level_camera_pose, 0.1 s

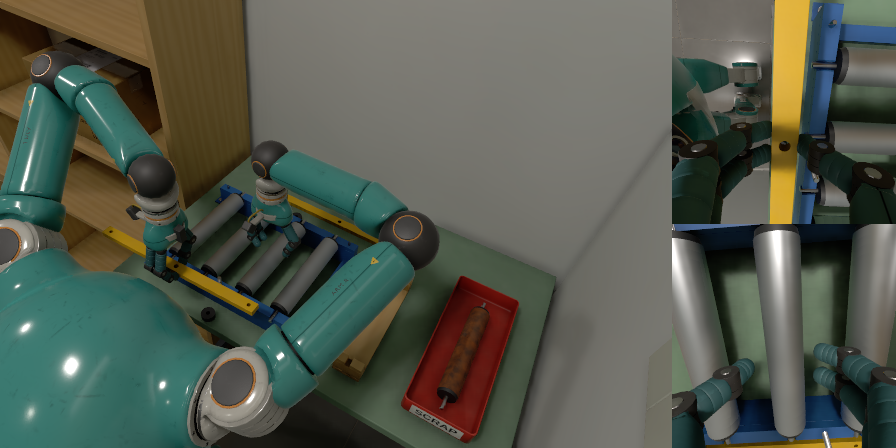R -73 764 673, 0 100 1, -87 0 50, 51, tips 0 -35 145, 12 34 147, -12 34 146. L -255 739 579, 0 100 1, 48 -1 88, 16, tips 0 17 145, 12 -16 146, -12 -15 145. Base. Camera 861, 6 71 70, 100 -9 0
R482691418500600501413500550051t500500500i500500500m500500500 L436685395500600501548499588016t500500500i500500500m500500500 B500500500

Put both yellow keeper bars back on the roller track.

R486687423500600501423500564042t500505500i500495500m500495500 L436685395500600501548499588001t500475488i500520491m500521489
